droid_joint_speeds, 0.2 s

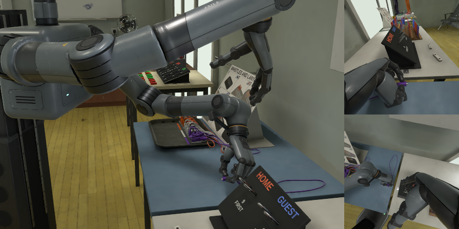R joints 80 49 -44 57 -88 107 -152, 589 -138 385, -62 24 -74, 78 15 -61, 96, tips 17 -13 122, 29 106 123, 6 107 125, -18 107 121. L joints 37 15 -29 79 61 -75 -4, 578 -21 58, -38 -23 -90, -64 76 8, 0, tips 17 -32 108, 25 -54 109, 6 -44 69, -13 -40 61. Torso joints 657. Base. Camera 597 -975 558, -18 94 -30, 98 18 -1

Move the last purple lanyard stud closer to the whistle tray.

[0.00, 0.00, 0.00, 0.00, 0.00, 0.00, 0.00, 0.00, 0.000, 0.000, 0.000, 0.000, 0.000, 0.000, 0.000, 0.000, 0.000, 0.000, 0.000, 0.000, 0.20, 0.19, 0.07, 0.62, -0.20, -0.32, 0.40, 1.00, 0.000, 0.000, 0.000, 0.000, 0.000, 0.000, 0.000, 0.000, -0.005, 0.000, -0.005, 0.000, 0.000, 0.000, 0.000, 0.00]
